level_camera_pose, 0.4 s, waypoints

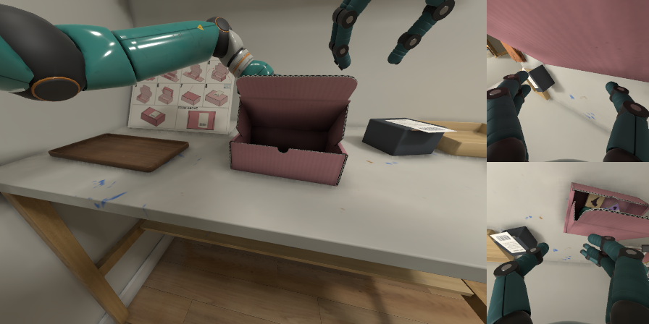R 190 -30 290, 6 93 36, -100 4 7, 59, tips 0 -38 146, 12 38 147, -12 38 147. L 111 87 429, 72 69 -9, -57 65 51, 119, tips 0 69 145, 12 -67 147, -12 -67 147. Base. Head 12 28. Camera 987, 0 47 88, 100 0 0
R548492323506593536400504507059t500500500i500500500m500500500 L528522357572569491443565551119t500500500i500500500m500500500 B500500500 E500500

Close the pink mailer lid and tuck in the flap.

R522493323505596526400503507060 L527522357572569491443565551119 E504498
